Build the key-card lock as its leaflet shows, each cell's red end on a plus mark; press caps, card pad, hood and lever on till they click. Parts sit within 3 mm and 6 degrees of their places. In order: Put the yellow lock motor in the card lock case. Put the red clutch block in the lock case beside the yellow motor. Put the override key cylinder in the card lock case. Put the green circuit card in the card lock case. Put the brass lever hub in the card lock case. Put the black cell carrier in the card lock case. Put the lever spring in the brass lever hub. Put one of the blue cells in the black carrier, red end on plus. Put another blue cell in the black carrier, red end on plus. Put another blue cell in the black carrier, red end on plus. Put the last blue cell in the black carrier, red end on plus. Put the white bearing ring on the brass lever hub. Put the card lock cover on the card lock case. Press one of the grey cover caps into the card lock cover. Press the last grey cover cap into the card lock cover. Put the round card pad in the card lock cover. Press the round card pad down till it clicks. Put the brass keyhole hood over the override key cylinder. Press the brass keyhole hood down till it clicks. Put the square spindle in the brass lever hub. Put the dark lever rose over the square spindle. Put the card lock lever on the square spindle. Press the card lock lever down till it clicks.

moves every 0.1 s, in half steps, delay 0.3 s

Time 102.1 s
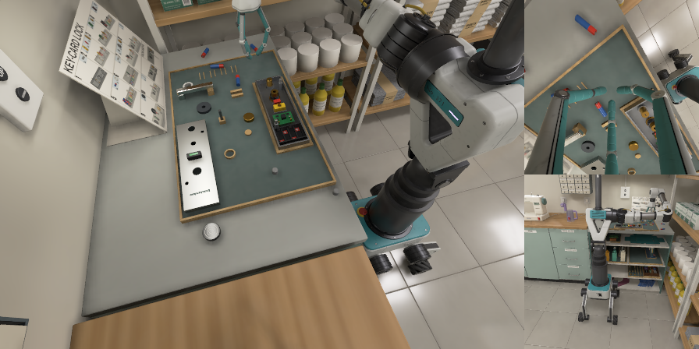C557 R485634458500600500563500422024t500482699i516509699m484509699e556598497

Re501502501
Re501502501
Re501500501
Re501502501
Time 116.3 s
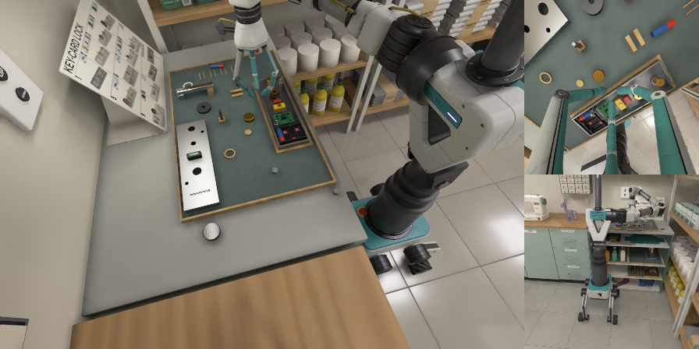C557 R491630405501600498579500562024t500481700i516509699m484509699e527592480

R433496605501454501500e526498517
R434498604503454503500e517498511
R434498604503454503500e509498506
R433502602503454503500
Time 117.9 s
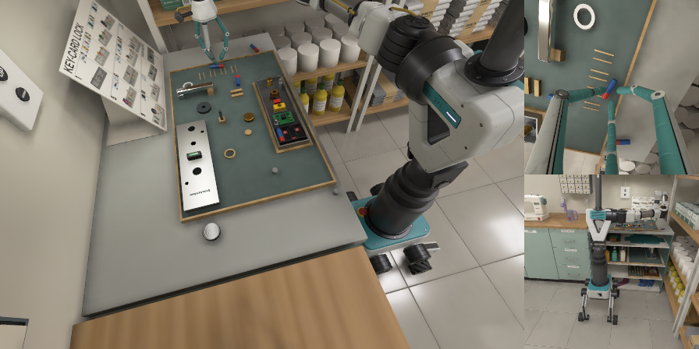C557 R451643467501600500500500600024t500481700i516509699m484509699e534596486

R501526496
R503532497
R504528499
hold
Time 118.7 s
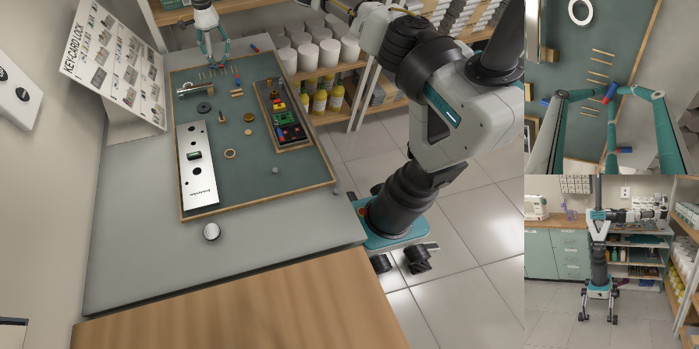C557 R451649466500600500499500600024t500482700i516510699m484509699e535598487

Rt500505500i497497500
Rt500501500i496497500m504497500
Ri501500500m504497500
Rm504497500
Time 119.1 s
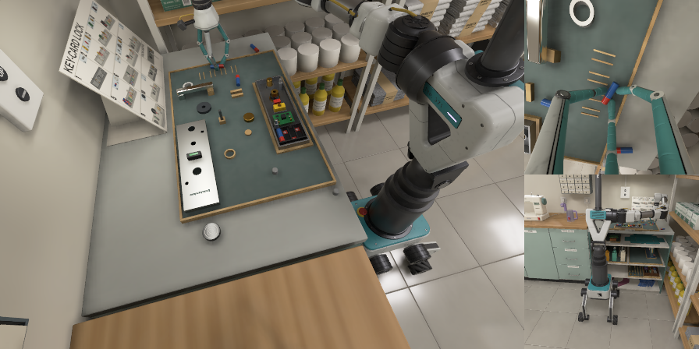C557 R451649466500600500499500600020t500484700i514508699m487508699e535598487

Rm505497500
Rt500502499i499499499m502499499
Rt500506498i493496498m506496498
Rt500507498i492495498m507496497
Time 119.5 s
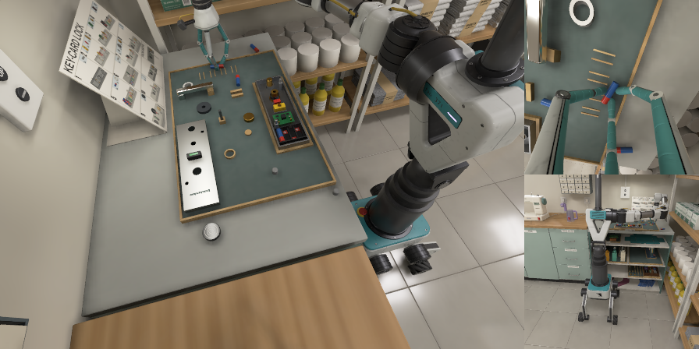C557 R451649466500600500499500600019t500483700i514508699m488507700e535598487

R501500499i495496499m506495498
R503494500i499497499m503495498
R503484500m501494499
R501474499i501496499m500494499
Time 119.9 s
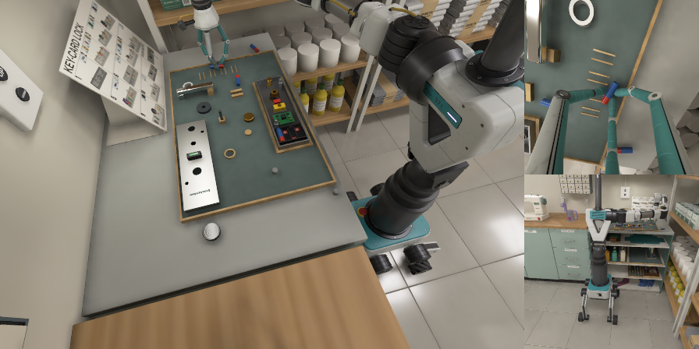C557 R451649466501600500499500600012t500484699i509507698m492507698e535598487

R501466499i498497499m503496499
R503472497
hold
hold
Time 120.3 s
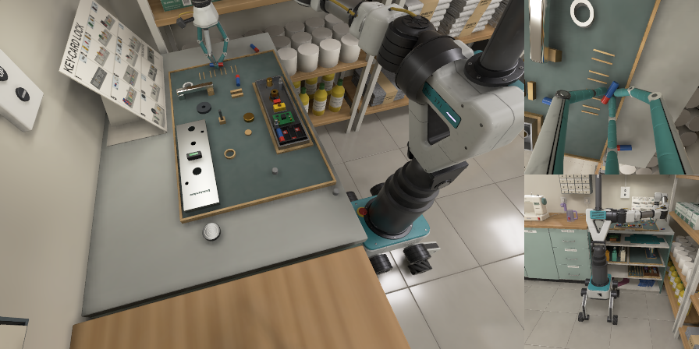C557 R451647466501600500499500600012t500484700i509507698m492506698e535598487

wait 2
R506480494501498501500
R510462487501494501500
R527444467500482500500
R543442444500468500500
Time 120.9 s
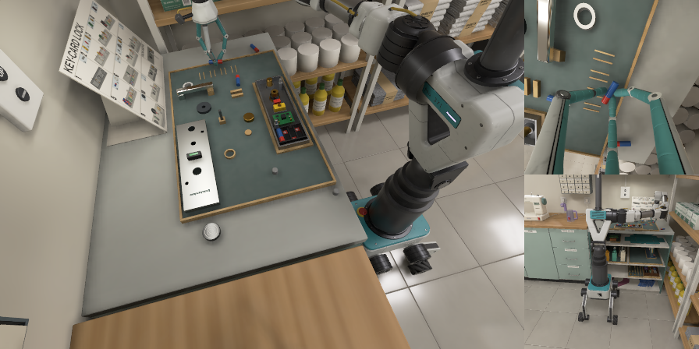C557 R451644466500600500499500600012t500484700i509507698m493507699e534597486

R562450423500454500500e514490508
R571466410500448500500
R577480405501444499500
R578490400500440497500
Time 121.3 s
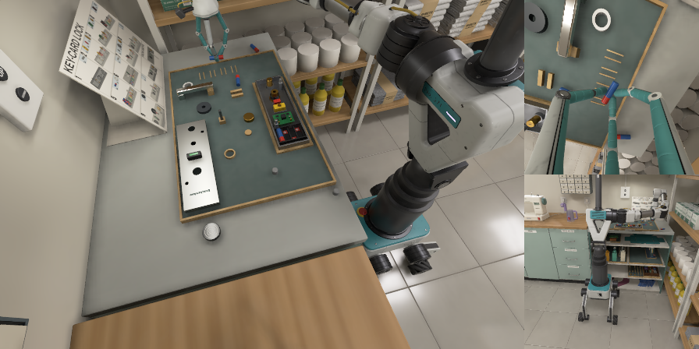C557 R454637462500600500490500599012t500484700i509507698m493507699e534595486

R580494399500440497500
R581496397499440499500
R581498397499440499500
R581498395499438499500
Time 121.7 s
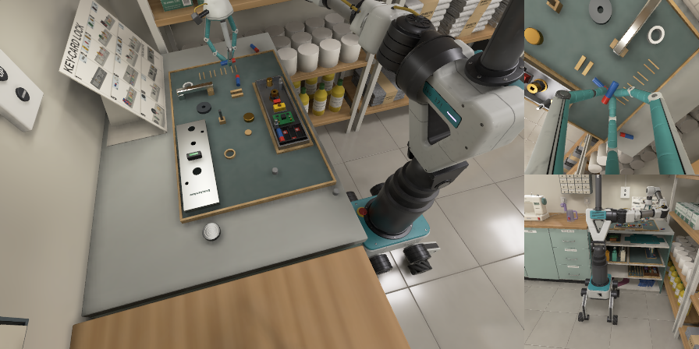C557 R467632445499600501457499590012t500484700i509507698m493507699e537595488

R580498396500438497500e480496489
R580496396500440497500e474490483
R581496397500440497500i498496499m502495498
R581496397500440497500
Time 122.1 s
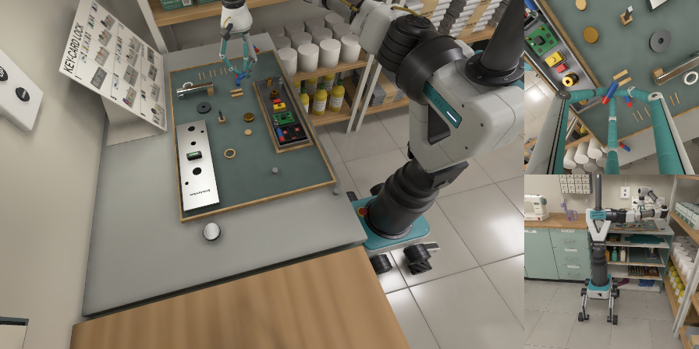C557 R481632427499600501426498568012t500484700i509507698m493507699e536595487

R581500397500440497500
R578502398499440499500
R578504400499440499500
R577510405500442497500e443490444
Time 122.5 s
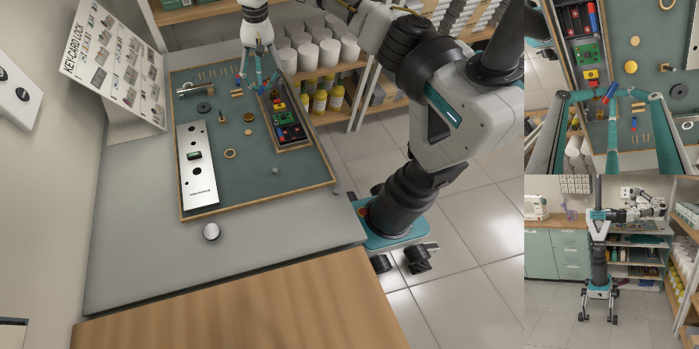C557 R495632409499600502406498535012t500484700i508507698m493507698e529593482

R571524410500448497500e447494445
R563538422500454497500e454502449
R545544446499468499500
R527544470499482499500
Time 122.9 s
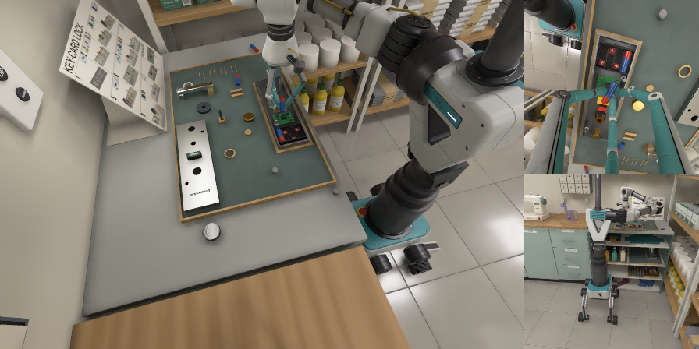C557 R509633391499600502400499498012t500484700i508507698m493507698e518591472

R513528487
hold
R503500497
hold
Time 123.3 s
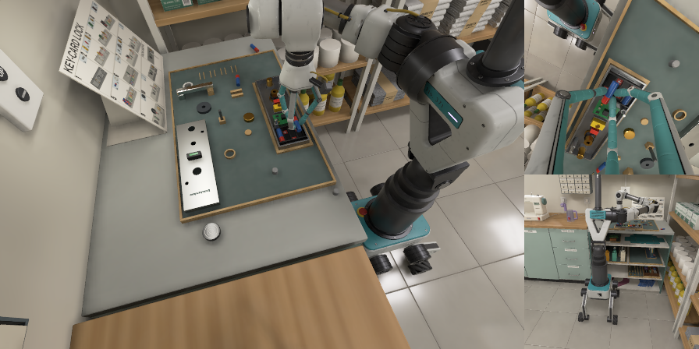C557 R518641380499600502403500476012t500484700i508507698m493507698e510591463

hold
R501500496510500501500e491484486
R503502491520500505500e477466466
R503502489e481462462
R504500490e496472484
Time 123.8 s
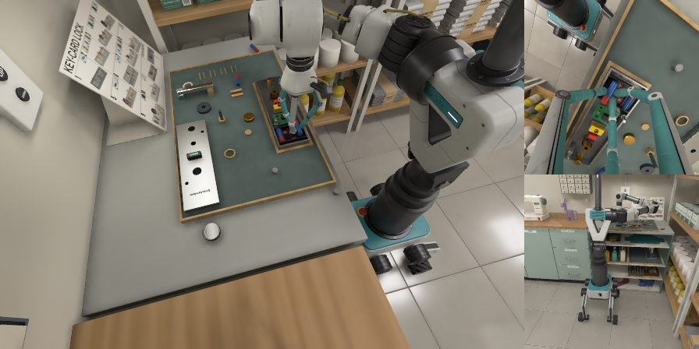C557 R518642380500600501403500476012t500484700i508507698m493507698e510592463

R504502499i498497499m501494499e510482507
R503504500496500499500e516496521
R503508503490500496500e526508539
R501508504484500496500m504496499e533520549
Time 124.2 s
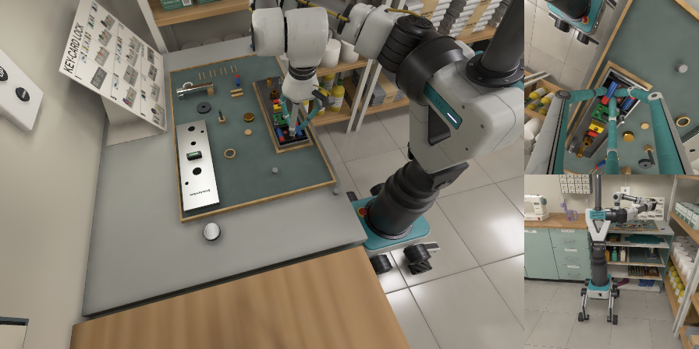C557 R518643379497599510403500476012t500484700i508507698m493507698e507586457

hold
R501500501493500499500
hold
hold
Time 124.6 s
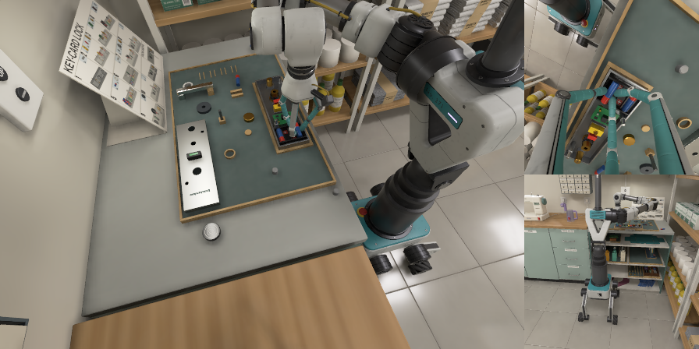C557 R518645379499600506403500476012t500484700i508507698m492506698e510586462

hold
Rt500503499i499498500m501497499
R503496497t500499500i500500501m500499500
R503494497i501500500m499500500
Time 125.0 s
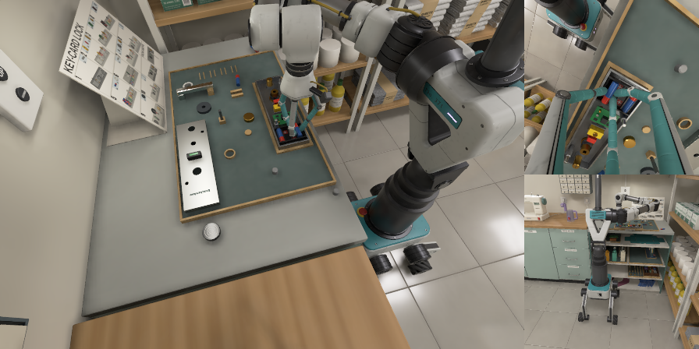C557 R518645379500600502403500476011t500484699i508507698m494507699e511587464

R504490499t500498500i502501499m498501500
R503480500t500498500m498501500
R500466503500506500500t500497500i503501500m497501500
R489450517500528503500t500497500i504502501m494503500
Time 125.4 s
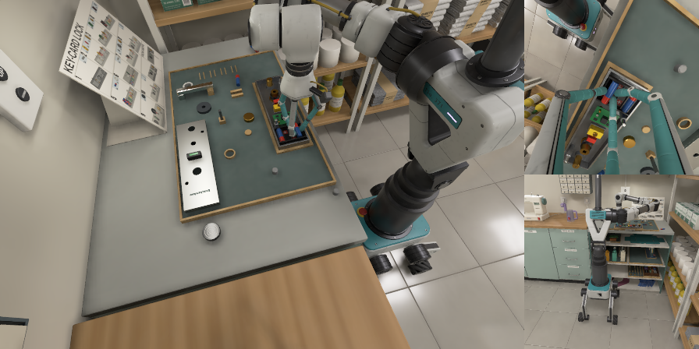C557 R518645379500600502403500476013t500483700i509508699m493507699e511587464

R476440533500552503500t500499500i505502501m493502500
R465448550500576503500i505501501m494501501
R459462558499588501500e551502556
R457478564499594501500i502500501e557506559
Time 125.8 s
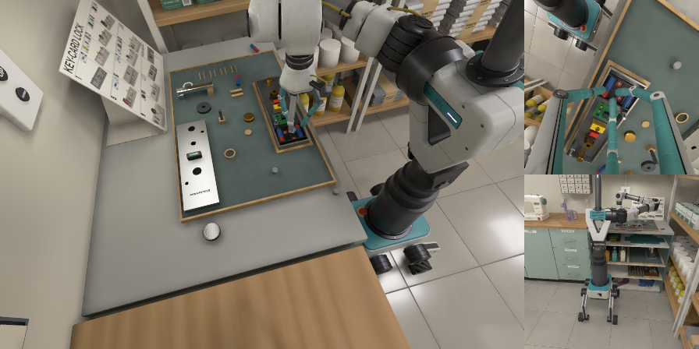C557 R517640380500600502402500481020t500479700i512509698m489509699e512585465

R455484565500594503500m499500500
R457490564500594503500
R457494564501594501500
R457498564500596503500
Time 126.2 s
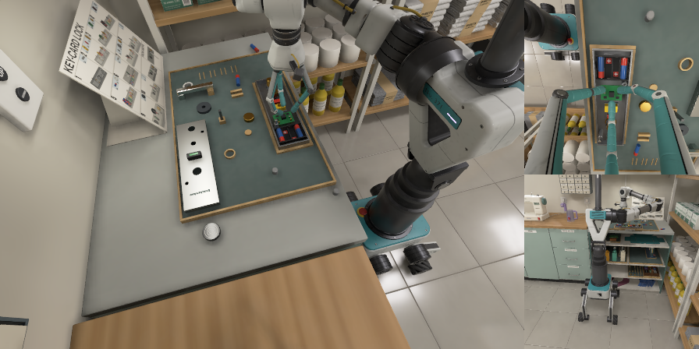C557 R510632390500600501405499531027t500480700i517510699m483510700e520584473

R457498564500596503500
R457498564500596503500
R455498563501594501500e536508529
R457498564500594500500
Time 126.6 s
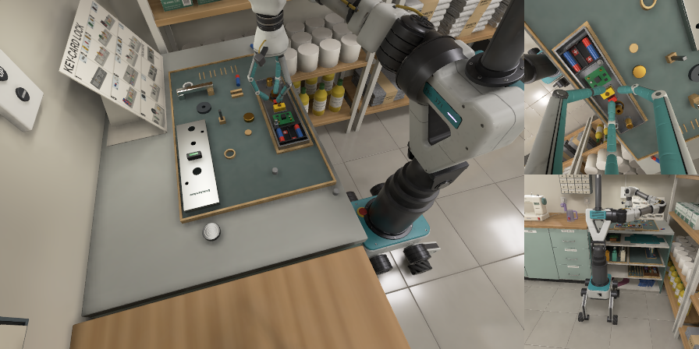C557 R502631402500600501439499579028t500480700i517510700m483510700e528587481

R457496564500594503500
R457496564500596503500
R457498564501596501500
R455502563501596501500
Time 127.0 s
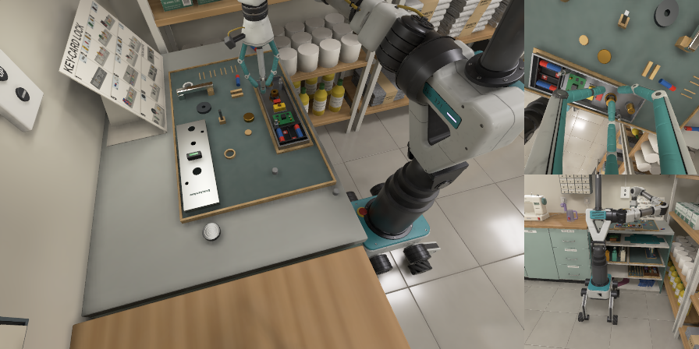C557 R494632413500600501487499599028t500480700i517510700m483510700e534589486

R455504563501594501500
R458508563501594501500
R458514563501594501500
R458526563501592501500
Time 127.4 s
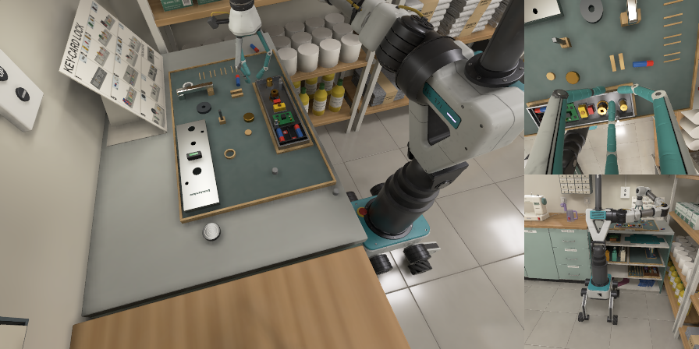C557 R485632426500600500552499586028t500480700i517510700m483510700e538591488

R459538558500588503500
R472546543499564501500e517510511
R485544524501538501500
R496528510501516501500
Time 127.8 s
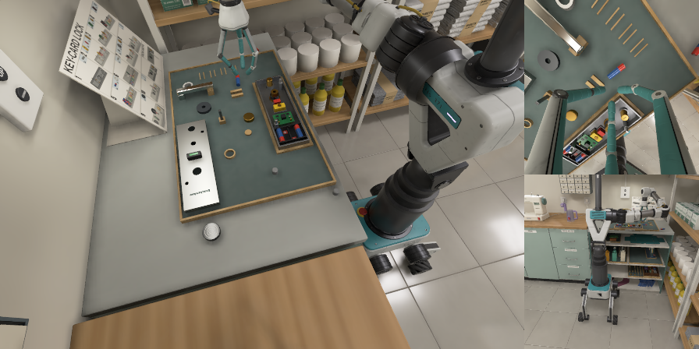C557 R477635438501600500591499543028t500480700i517510700m483510700e541593490

R501512501501506501500
R501500499
hold
hold
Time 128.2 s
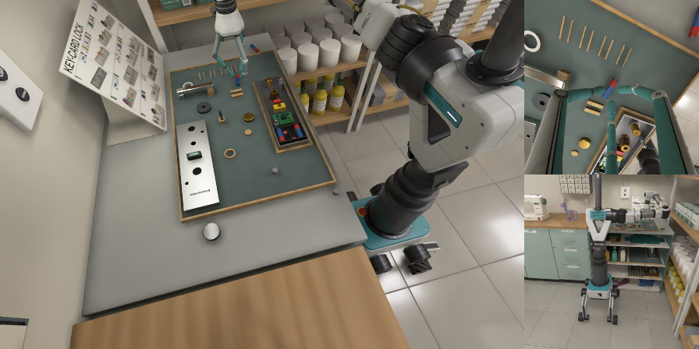C557 R472643444501600500599499513028t500480700i517510700m483510700e543595491

hold
R503512497
R503526497500498500500
R501534499
R501528499
R503516497
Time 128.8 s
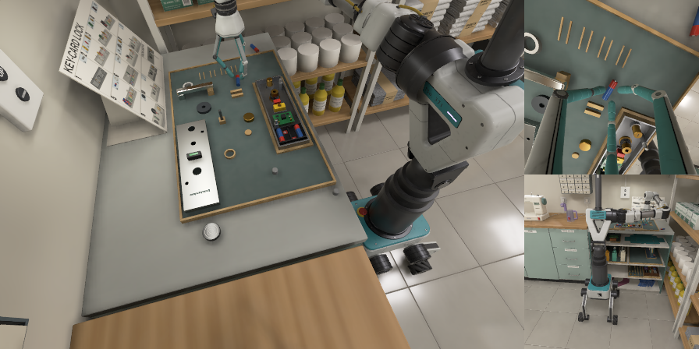C557 R472644444500600500599500513028t500480700i517510700m483510700e543595491

hold
hold
Rt500503500i498499500m502499500
Rt500505500i496498500m504498500
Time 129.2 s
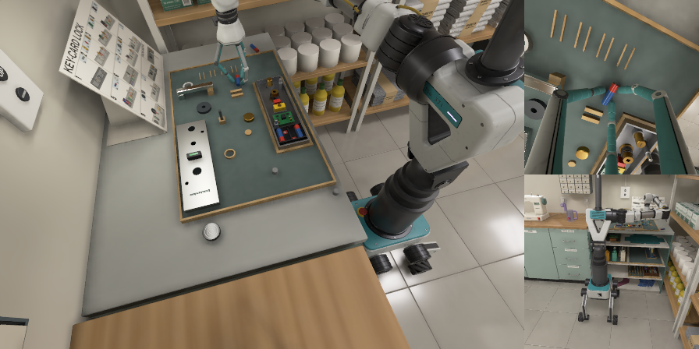C557 R472649444500600500599500513028t500480700i517510699m483510699e544596492

hold
Rt500505500i496498500m504498500
Rt500505500i496498500m504497500
Rt500501500i496497500m504497500
Rt500502500i500499500m500499500
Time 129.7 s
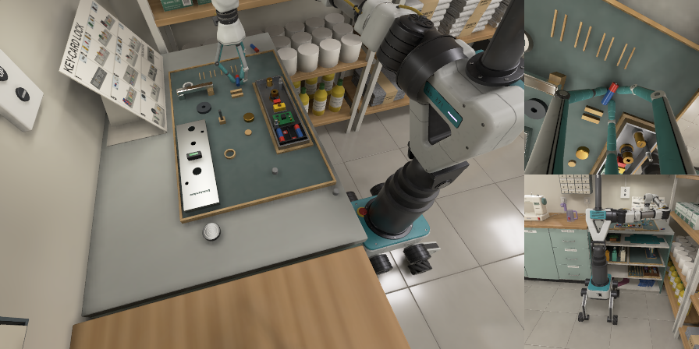C557 R472649444500600500599500513022t500483700i515509699m486509699e544596492

Rt500506498i495496498m505497498
R503502500t500507497i494496497m506496497
R503496500t500508498
R503486500
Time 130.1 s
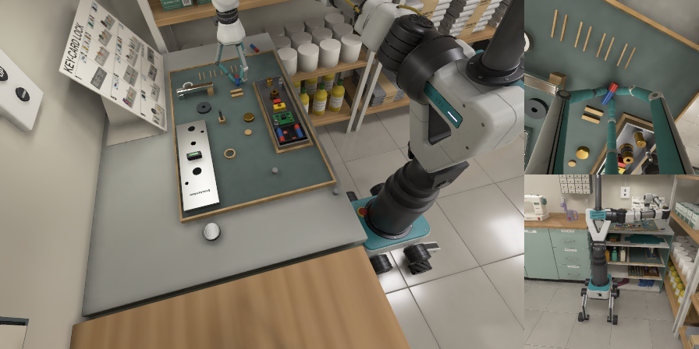C557 R472649444500600500599500513018t500483700i513508700m488507700e544596492

R504474499i499496499m502495499
R503466497
R503472497
hold
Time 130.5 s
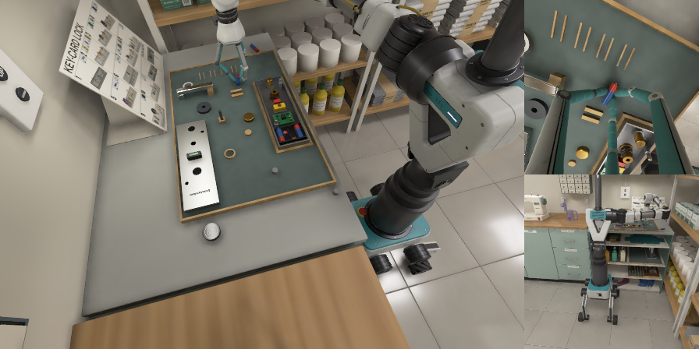C557 R472648444500600500599500513013t500485700i509507698m492507698e544596492

hold
Ri499495499m501495499
hold
R504494499
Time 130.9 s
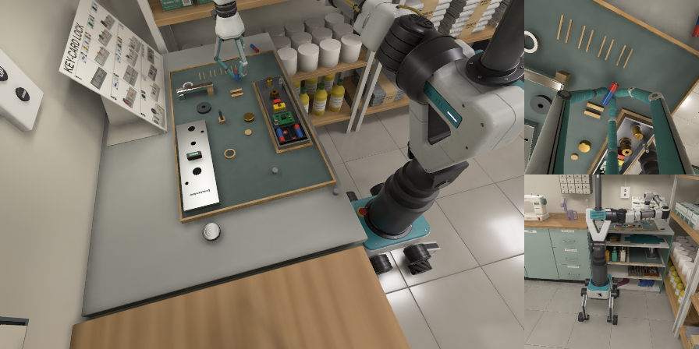C557 R472644444500600500599500513013t500485700i509507698m492507698e543595491

R506478494
R510458487
R524440464500498500500i500495500m500494500
R539434440
R554446416500496500500
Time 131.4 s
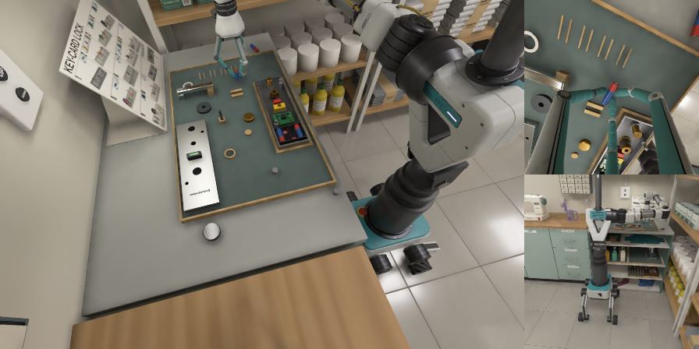C557 R472642443500600500599500513013t500484700i509507698m492507698e543595491

R563460402500494500500e479480487
R568478393499494499500i496497498m504496498e474478486
R571486388499494499500
R573496386499494499500
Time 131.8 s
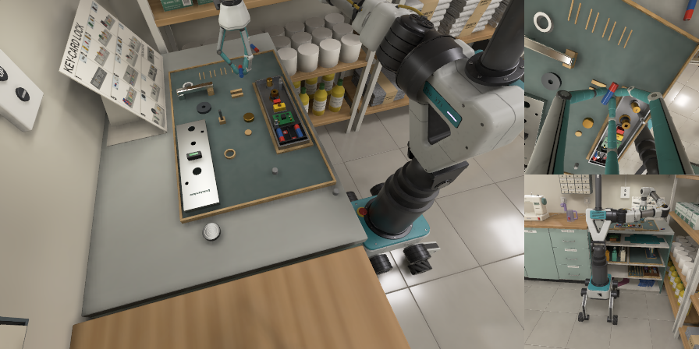C557 R479633432500600500599500515013t500484700i509507699m491507699e540593489

R574496385499494499500
R575498386499494499500
R574500388e450472459
R571506388499496499500
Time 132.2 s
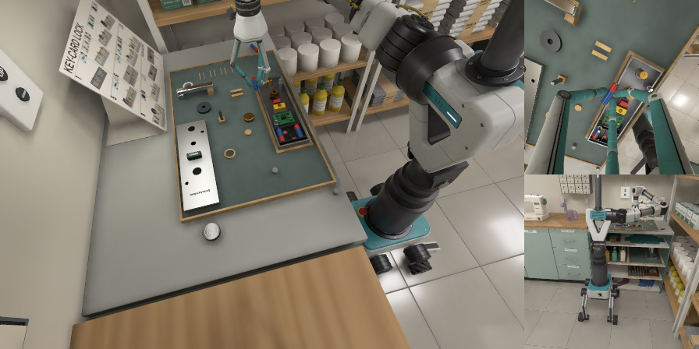C557 R490631415500600500598500518012t500485700i508508698m492507699e534588485

R570512392499494499500
R564528400
R556544415499496499500
R539552443
